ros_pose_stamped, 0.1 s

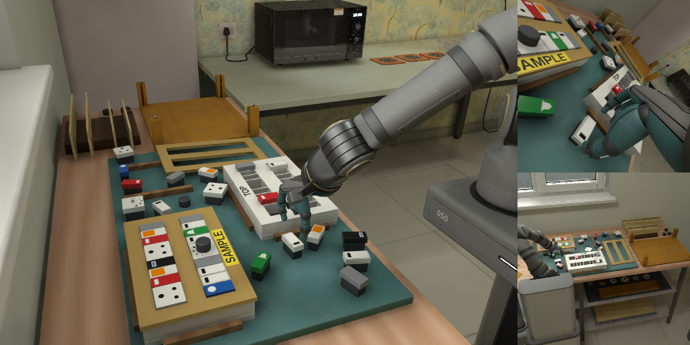R 468 -91 882, 0 -1 -100, 12 -99 1, 34, tips 13 7 104, 13 71 105, 5 36 62. Base. Camera 755 488 1321, -32 -83 -46, -93 36 0
pose: {position: {x: 0.4675, y: -0.0911, z: 0.8825}, orientation: {x: 0.998, y: 0.058, z: 0.001, w: 0.003}}
gripper: {position: 0.0337}
thumb: {thumb_x: 0.0128, thumb_y: 0.0073, thumb_z: 0.1043}
index: {index_x: 0.0132, index_y: 0.0710, index_z: 0.1052}
middle: {middle_x: 0.0052, middle_y: 0.0362, middle_z: 0.0623}
base: {forward: 0.0000, left: 0.0000, turn_left: 0.000}

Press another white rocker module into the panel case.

pose: {position: {x: 0.4679, y: -0.0904, z: 0.8809}, orientation: {x: 0.998, y: 0.057, z: 0.001, w: 0.002}}
gripper: {position: 0.0338}
thumb: {thumb_x: 0.0129, thumb_y: 0.0078, thumb_z: 0.1043}
index: {index_x: 0.0133, index_y: 0.0712, index_z: 0.1052}
middle: {middle_x: 0.0048, middle_y: 0.0364, middle_z: 0.0616}
